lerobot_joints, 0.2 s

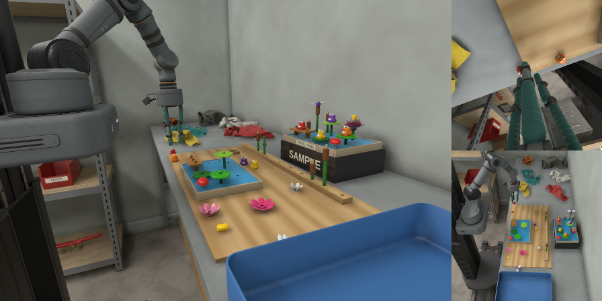R joints -95 55 41 106 -11 40 9, 328 391 65, 0 -2 -100, 38 -93 2, 35. Torso joints 763. Base. Camera 220 -595 279, 30 92 -26, 95 -32 -5
{"j1.pos": -95.3, "j2.pos": 55.0, "j3.pos": 40.7, "j4.pos": 105.8, "j5.pos": -11.5, "j6.pos": 39.9, "j7.pos": 8.8, "grip.pos": 27, "t1.pos": 762.9, "forward.pos": 0.0, "left.pos": 0.0, "turn_left.pos": 0.0}

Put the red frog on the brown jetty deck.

{"j1.pos": -96.4, "j2.pos": 54.6, "j3.pos": 43.4, "j4.pos": 103.9, "j5.pos": -10.3, "j6.pos": 38.5, "j7.pos": 10.0, "grip.pos": 27, "t1.pos": 762.4, "forward.pos": 0.0, "left.pos": 0.1, "turn_left.pos": 0.0}
